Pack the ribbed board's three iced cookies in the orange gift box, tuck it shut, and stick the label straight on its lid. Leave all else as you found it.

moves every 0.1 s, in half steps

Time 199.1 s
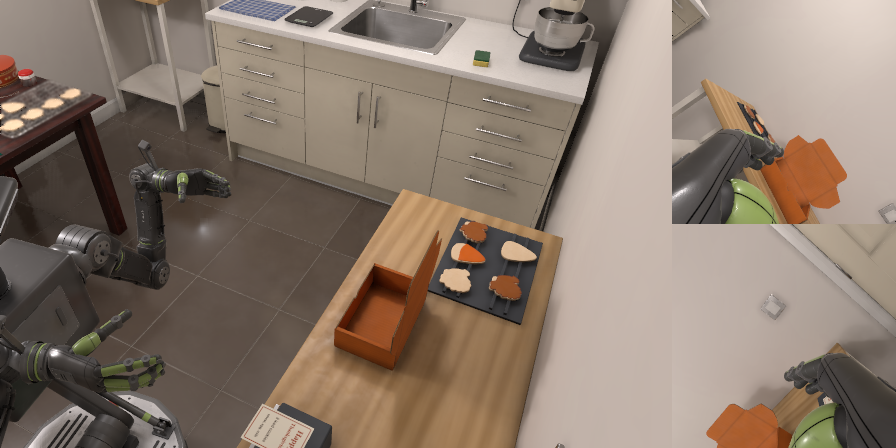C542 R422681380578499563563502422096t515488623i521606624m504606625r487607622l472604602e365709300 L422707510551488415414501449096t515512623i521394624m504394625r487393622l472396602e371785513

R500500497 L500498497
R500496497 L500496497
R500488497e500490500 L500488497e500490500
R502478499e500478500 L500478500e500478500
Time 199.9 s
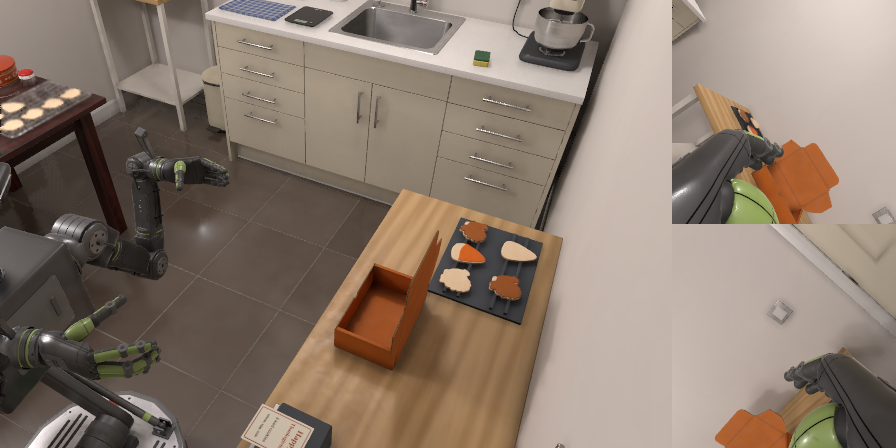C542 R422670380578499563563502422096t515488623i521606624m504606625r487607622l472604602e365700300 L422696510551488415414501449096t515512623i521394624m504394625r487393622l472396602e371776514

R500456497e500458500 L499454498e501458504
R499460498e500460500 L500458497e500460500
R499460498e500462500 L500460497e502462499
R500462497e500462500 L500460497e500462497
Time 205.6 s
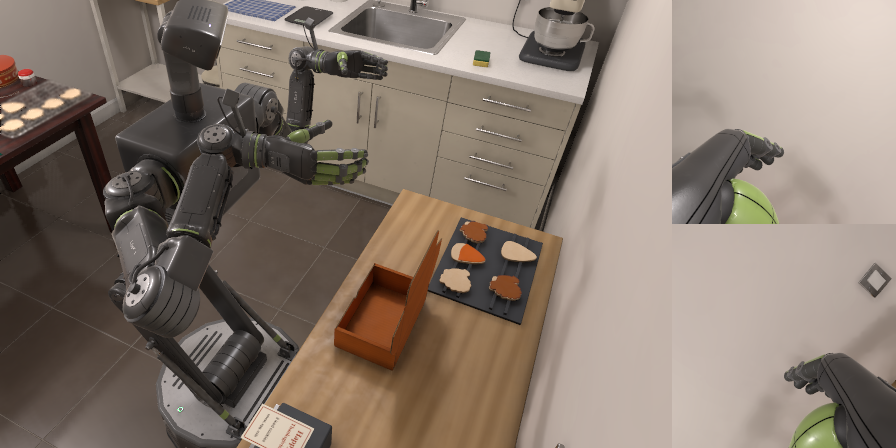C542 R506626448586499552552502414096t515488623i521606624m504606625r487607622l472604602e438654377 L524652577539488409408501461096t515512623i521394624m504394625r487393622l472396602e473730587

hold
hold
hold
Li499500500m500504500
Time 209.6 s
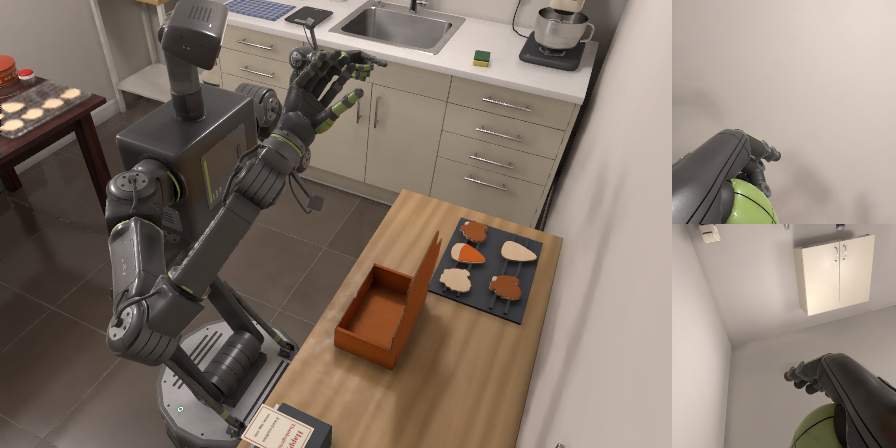C542 R510594440575434508489499599096t515488623i521606624m504606625r487607622l472604602e429669373 L524652577539488409408501461071t515512623i515396624m506456574r490460566l478461560e474730587

R555488364592498544500
R556508362592498544500
R554530367590498545500e492516499
R549550373588500545500e492516499
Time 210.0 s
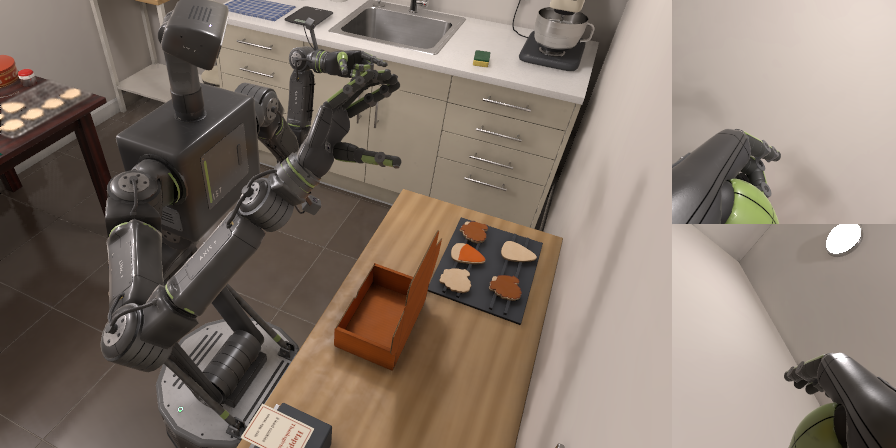C542 R523596409592472475500433574096t515488623i521606624m504606625r487607622l472604602e426672372 L524652577539488409408501461071t515512623i515396624m506456574r490460566l478461560e474730587

R546568381586500546500e492516499
R537580393585500545500e489514499
R527588412579502544500e489512499
R520598425576500544500e489512499
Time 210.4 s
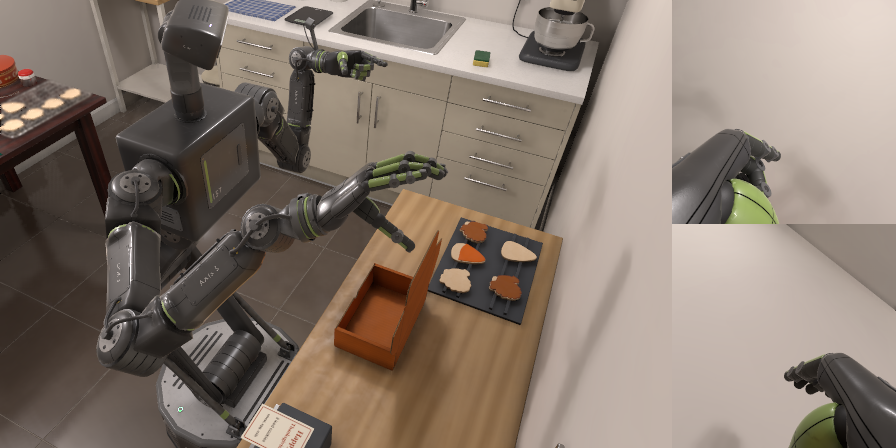C542 R532616385593524473529406520096t515488623i521606624m504606625r487607622l472604602e424674372 L524652577539488409408501461071t515512623i515396624m506456574r490460566l478461560e474730587

R512600444572500542500e492510499
R503598459569500542500e492508499
R495592471564498541500e492506499
R489586483558498538500
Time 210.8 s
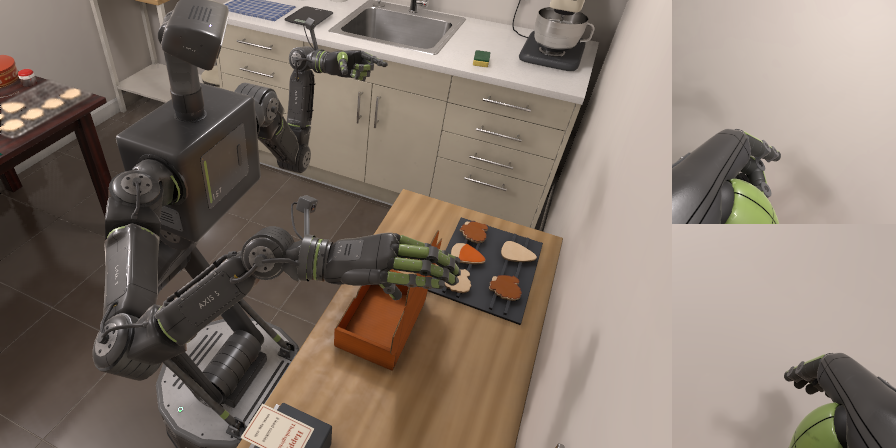C542 R534637376582557494555419477096t515488623i521606624m504606625r487607622l472604602e422677372 L524652577539488409408501461071t515512623i515396624m506456574r490460566l478461560e474730587

R482580494556496535500
R478570502550496534500
R476562509546496532500
R474552513543494527500
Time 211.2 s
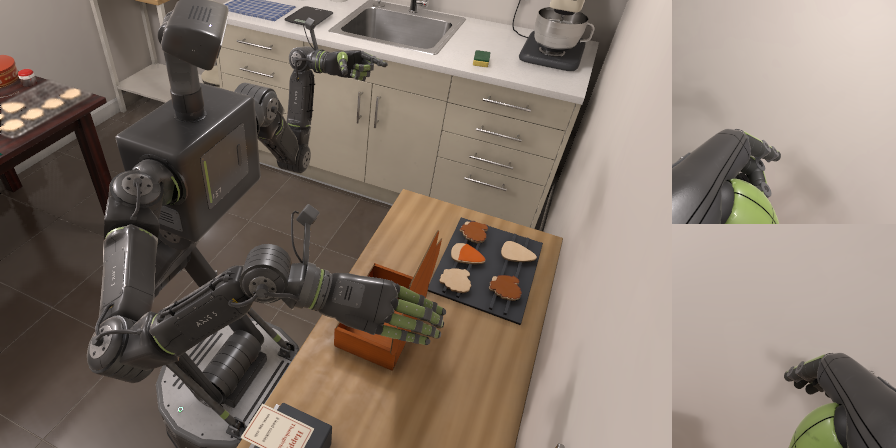C542 R529657376561574527575456450096t515488623i521606624m504606625r487607622l472604602e420678372 L524652577539488409408501461071t515512623i515396624m506456574r490460566l478461560e474730587

R474542513538494526500
R474534516533494525500
R477528516528494521500
R478522515524494517500
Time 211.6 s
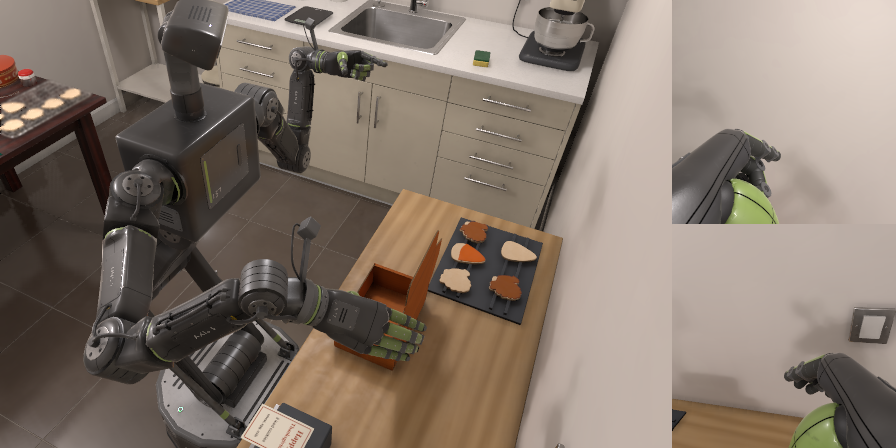C542 R524665380547575547582482446096t515488623i521606624m504606625r487607622l472604602e418678372 L524652577539488409408501461071t515512623i515396624m506456574r490460566l478461560e474730587

R482516512520496512500
R483510511516496510500
R488506507510498510500
R491504505507498505500
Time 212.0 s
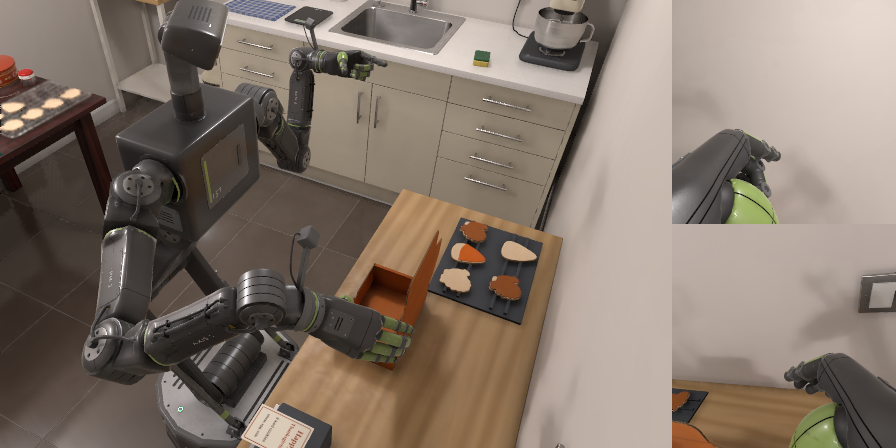C542 R520668383539571559585498447096t515488623i521606624m504606625r487607622l472604602e418679372 L524652577539488409408501461071t515512623i515396624m506456574r490460566l478461560e474730587

hold
R498498501500500500500
hold
hold
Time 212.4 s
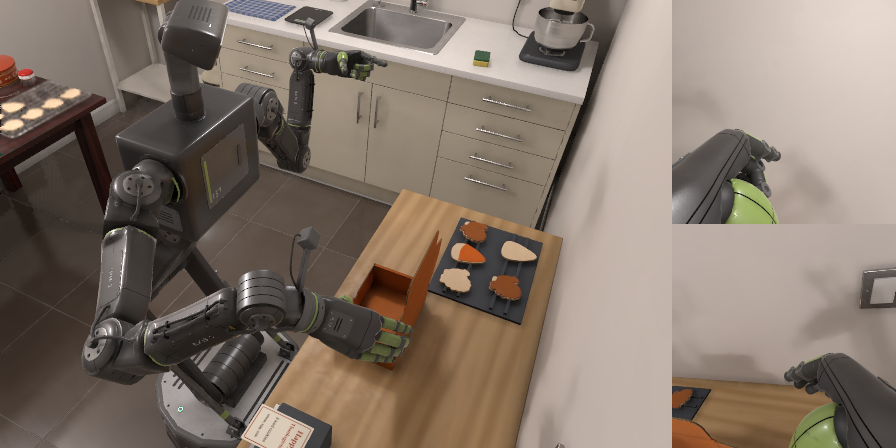C542 R519669383537571560585500447096t515488623i521606624m504606625r487607622l472604602e418679372 L524652577539488409408501461071t515512623i515396624m506456574r490460566l478461560e474730587

hold
hold
hold
R496496501
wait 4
L499494498497502500500
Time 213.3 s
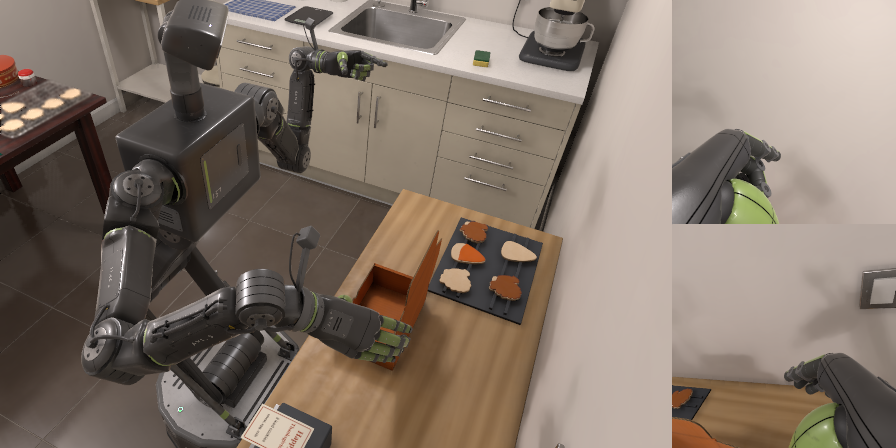C542 R519668383537571560585500447096t515488623i521606624m504606625r487607622l472604602e417679372 L524652577539488409408501461071t515512623i515396624m506456574r490460566l478461560e474730587

L502486493490508500500
L505480491483512498500e506498501
L506472488478518498500e506498501
L507466484470522501500e510496500
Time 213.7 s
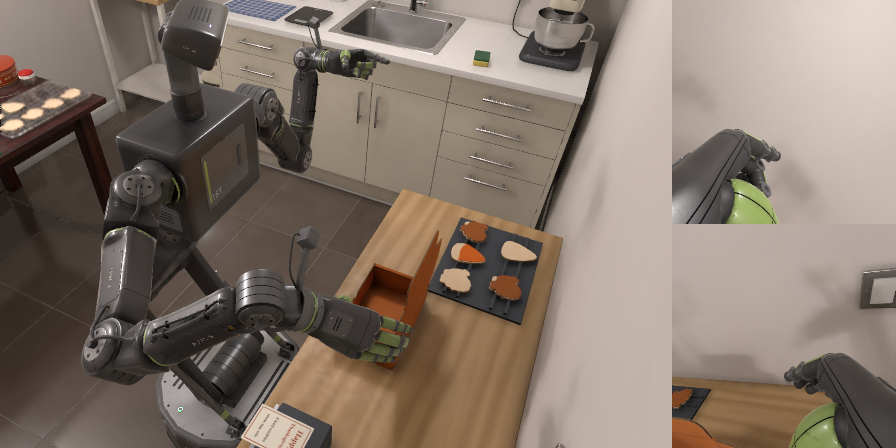C542 R519669383537571560585500447096t515488623i521606624m504606625r487607622l472604602e417679372 L525648575530477407405498470071t515512623i515396624m506456574r490460566l478461560e475730587

L509458482464528503500e517494499
L511452481458534503500e520494499
L513446482454538506500e522494498
L516444485448544511500e523492497
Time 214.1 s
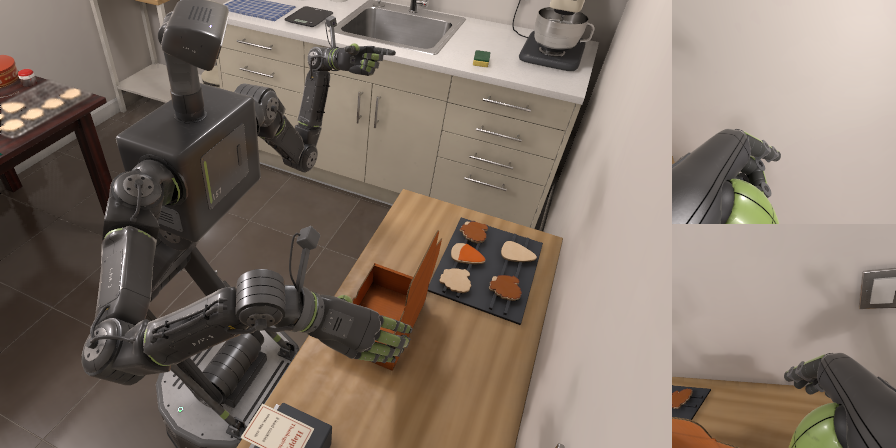C542 R519669383537571560585500447096t515488623i521606624m504606625r487607622l472604602e417679371 L527637570509450414401489496071t515512623i515396624m506456574r490460566l478461560e479728587

L521442488443550515500e525490496
L527444492439556520500e527490496
L535444495437560527500e529488497
L547448498434566535500e530486496
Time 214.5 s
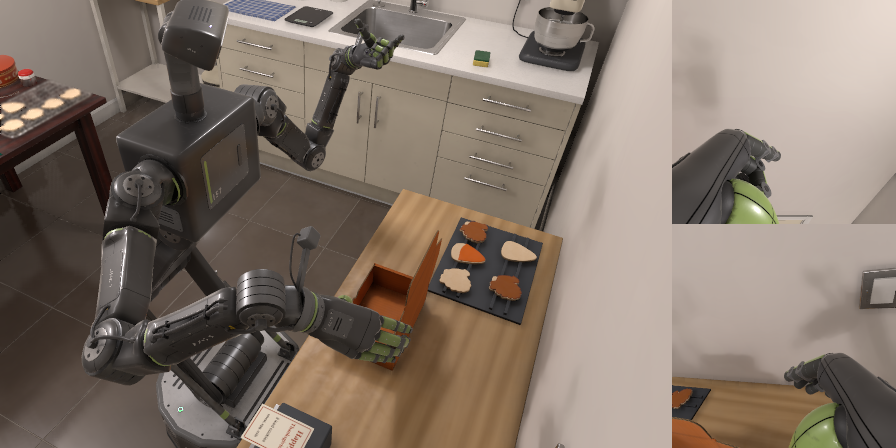C542 R519669383537571560585500447096t515488623i521606624m504606625r487607622l472604602e417679372 L533623569489416447412483544071t515512623i515396624m506456574r490460566l478461560e486726586

L560456498433570541500e530484496
L576464495432576547500e530484496
L593478492433578554500e530482496
L608494485432578559500e529482497
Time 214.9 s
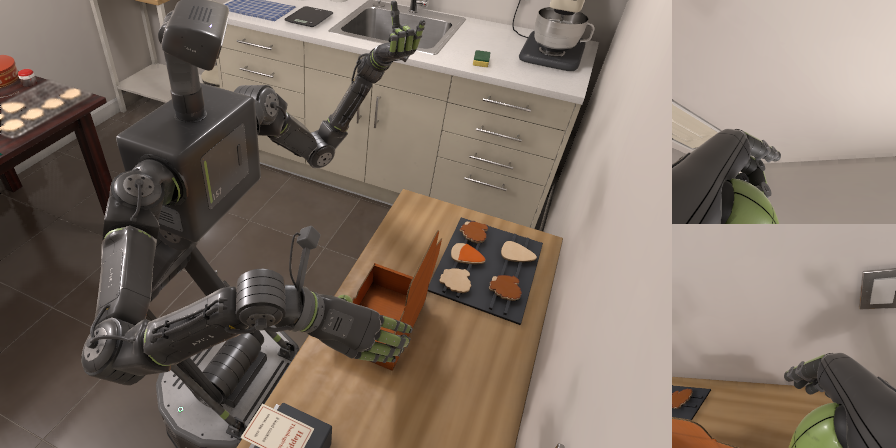C542 R519668383537571560585500447096t515488623i521606624m504606625r487607622l472604602e417679371 L551614570508400498456495590071t515512623i515396624m506456574r490460566l478461560e493722585

L621510475432580565500
L629528463430580572500
L632542453423580577500
L625550448418578576500
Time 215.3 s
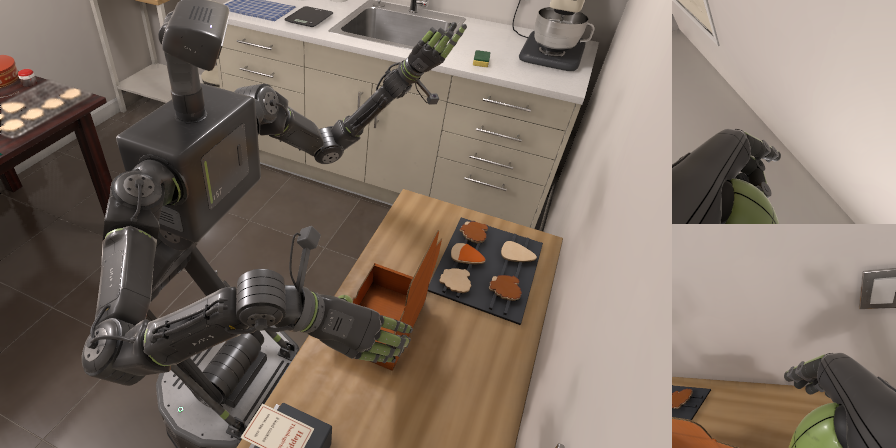C542 R519669383537571560585500447096t515488623i521606624m504606625r487607622l472604602e417679371 L582621563565429526507540592071t515512623i515396624m506456574r490460566l478461560e500718584

L610550445416574575500
L592552439421568574500
L575560430424562574500e531470493
L561568420428556576500e530474486
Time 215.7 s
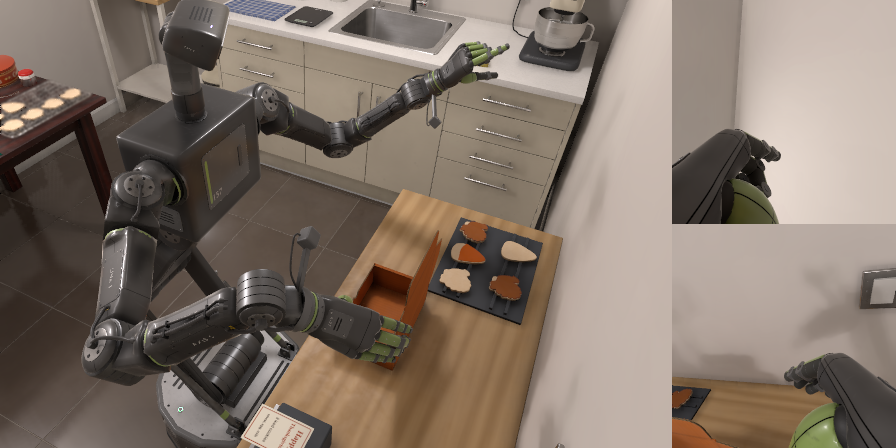C542 R519668383537571560585500447096t515488623i521606624m504606625r487607622l472604602e417679371 L605636548599490506506589544071t515512623i515396624m506456574r490460566l478461560e507711582

L547576408436552580500
L530580404443546582500
L516582405448538585500e531466488
L503574418456526582500e531462488
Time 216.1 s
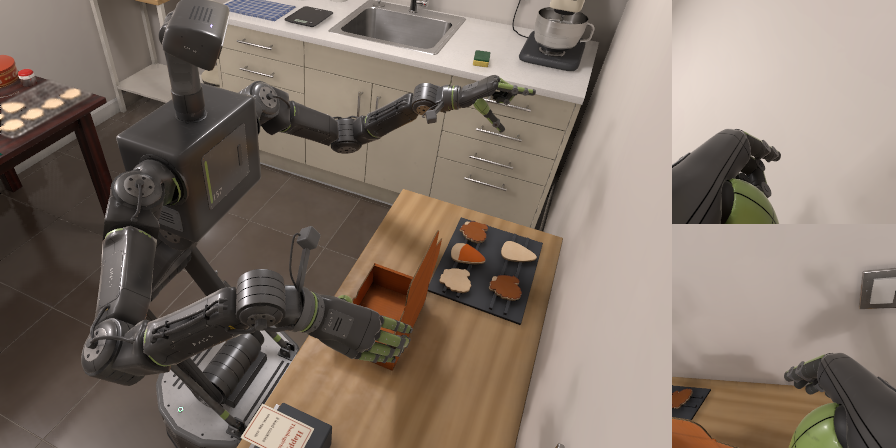C542 R519669383537571560585500447096t515488623i521606624m504606625r487607622l472604602e417679371 L613657525583544465456589508071t515512623i515396624m506456574r490460566l478461560e514705579

L495558437466514576500e531458488
L492538458479506566500e532456485
L488524476487498557500e530456483
L484514487492492550500e527456483
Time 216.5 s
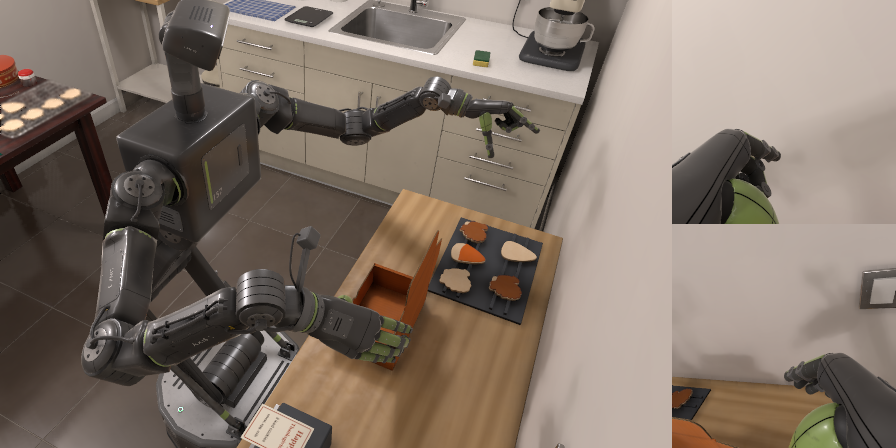C542 R519669383537571560585500447096t515488623i521606624m504606625r487607622l472604602e417679371 L611668514550571450417556496071t515512623i515396624m506456574r490460566l478461560e520696576

L483508495495490545500e525458483
L482504499495490542500e523458484
L478500502497490538500e518462488
L477498506501490533500e517464486
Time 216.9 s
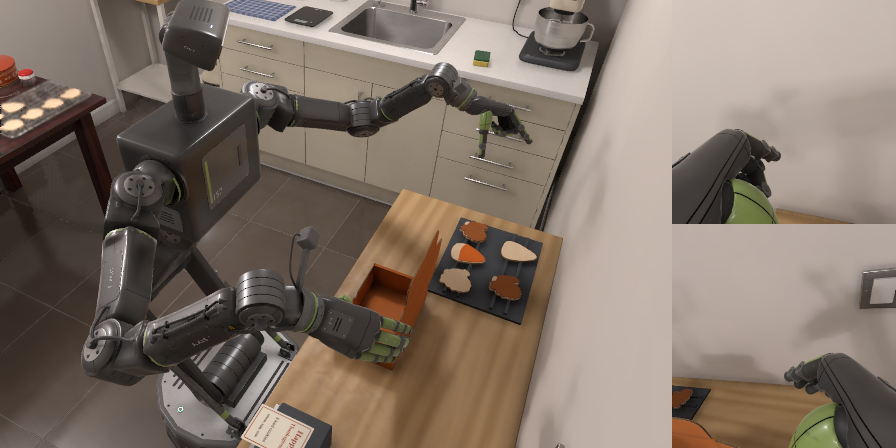C542 R519669383537571560585500447096t515488623i521606624m504606625r487607622l472604602e417679371 L606671513529582451404526488071t515512623i515396624m506456574r490460566l478461560e524687574

L477496506503490529500e512468490
L478496505502490524500e511470491
L479494506501490520500e510476490
L483496508501492517500e507482492
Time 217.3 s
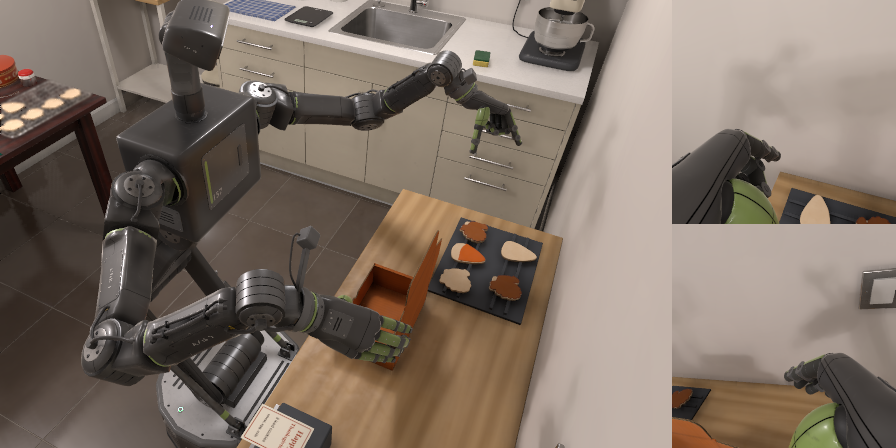C542 R519668383537571560585500447096t515488623i521606624m504606625r487607622l472604602e417679371 L601670515516587453402508480071t515512623i515396624m506456574r490460566l478461560e526681572

L487496506501494514500e505484493
L489496506500496510500
L493496503
hold
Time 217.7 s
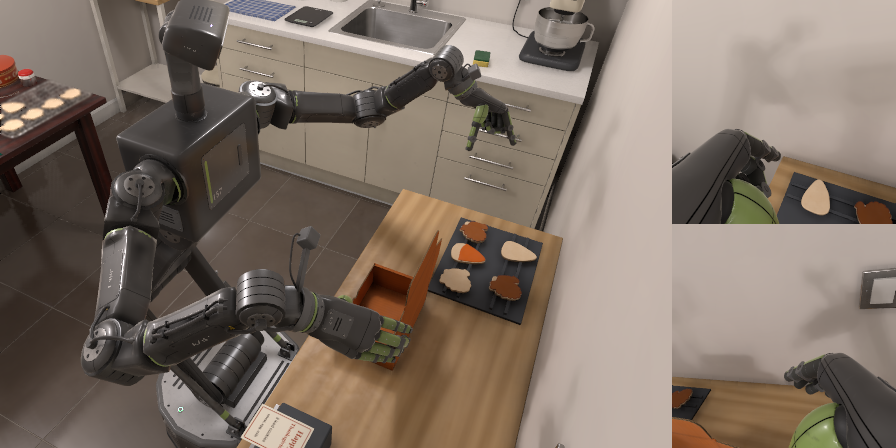C542 R519669383537571560585500447096t515488623i521606624m504606625r487607622l472604602e417679371 L599670515511588454403500477071t515512623i515396624m506456574r490460566l478461560e527679572

L497496503500500500500
hold
L498498501
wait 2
L496498501
L496496501
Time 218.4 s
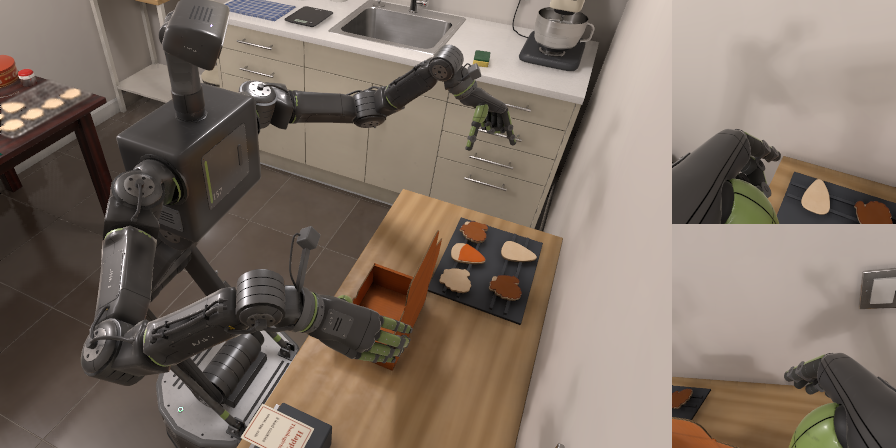C542 R519669383537571560585500447096t515488623i521606624m504606625r487607622l472604602e417679371 L599670515511588454403500477071t515512623i515396624m506456574r490460566l478461560e527679572

hold
hold
hold
R501512507t500501500i500499500r500496500l500497502 L497514500
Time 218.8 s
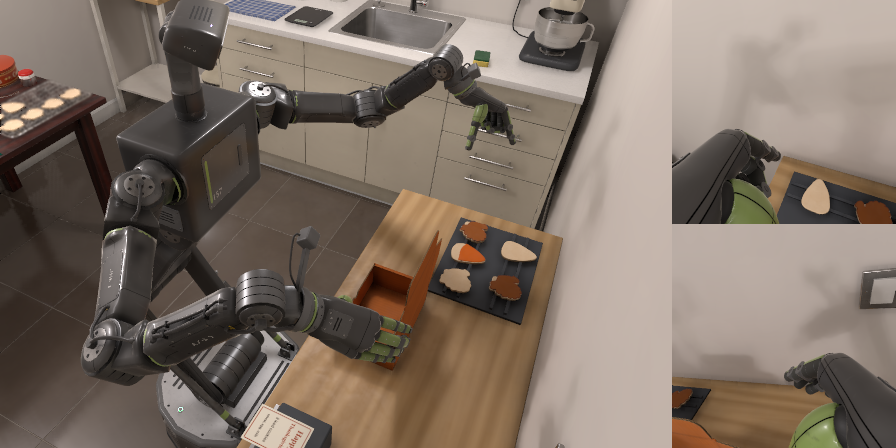C542 R519669383537571560585500447096t515488623i521606624m504606625r487607622l472604602e417679371 L599670515511588454403500477071t515512623i515396624m506456574r490460566l478461560e527679572

R503528513t500509502i500496501m500497500r500494500l500496502 L495534497
R506548521t500504501m500495500r500496500 L493556495
R510564525t500513501i500486501m500488500r500488500l500492504 L494574492t500499500
R511570530t500512500i500487500m500488500r500488500l500495502 L494586492
